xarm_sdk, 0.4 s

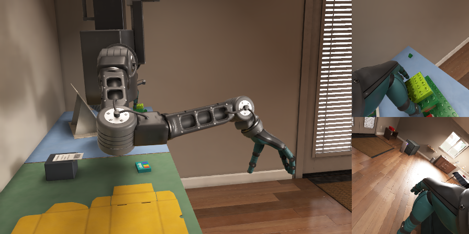R 506 -407 927, 0 0 -100, 100 0 0, 96, tips 15 -12 123, 21 106 124, 4 106 125, -13 107 122. L 13 794 904, 0 -1 -100, -1 -100 1, 53, tips 14 -2 124, 13 -95 125, 6 -44 66, -10 -42 58. Base. Camera 188 -1369 1334, 4 97 -23, 100 -4 -3
right.set_servo_cartesian([506.0, -406.6, 926.9, -180.0, 0.0, 90.0])
right.set_gripper_position(850)
right.move_thumb(15.0, -12.0, 123.1)
right.move_index(21.1, 105.7, 124.2)
right.move_middle(4.0, 106.3, 125.3)
right.move_ring(-12.5, 106.7, 121.6)
left.set_servo_cartesian([12.8, 793.8, 903.7, 179.7, 0.1, -0.5])
left.set_gripper_position(471)
left.move_thumb(13.7, -1.6, 124.1)
left.move_index(13.0, -95.2, 125.0)
left.move_middle(6.1, -44.2, 66.3)
left.move_ring(-9.8, -41.6, 58.5)
base.move(0.0, 0.0, 0.0)

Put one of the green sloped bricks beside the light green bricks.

right.set_servo_cartesian([506.0, -406.7, 926.7, -180.0, 0.0, 90.0])
right.move_thumb(14.9, -12.0, 123.1)
left.set_servo_cartesian([11.3, 751.7, 950.9, 179.8, 3.5, 15.7])
left.set_gripper_position(286)
left.move_thumb(15.2, -14.2, 124.0)
left.move_index(15.5, -79.4, 125.1)
left.move_middle(6.1, -43.2, 74.3)
left.move_ring(-9.8, -40.6, 66.4)
base.move(0.0, 0.2, 0.0)
